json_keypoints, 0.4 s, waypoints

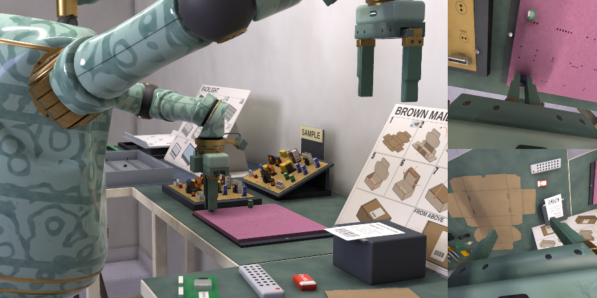R 508 -425 322, 0 0 -100, 0 100 0, 110. L 412 171 35, 0 0 -100, 9 -100 0, 11. Base. Camera 27 -1262 374, 28 95 -14, 96 -28 0
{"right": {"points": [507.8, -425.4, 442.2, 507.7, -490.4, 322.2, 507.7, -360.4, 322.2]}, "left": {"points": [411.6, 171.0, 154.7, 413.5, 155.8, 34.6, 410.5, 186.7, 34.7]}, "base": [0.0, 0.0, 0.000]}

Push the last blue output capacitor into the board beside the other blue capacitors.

{"right": {"points": [507.5, -425.4, 442.4, 507.4, -490.4, 322.4, 507.4, -360.4, 322.4]}, "left": {"points": [432.1, 202.1, 188.9, 437.3, 193.5, 68.9, 427.6, 211.0, 68.9]}, "base": [0.1, -0.1, 0.000]}
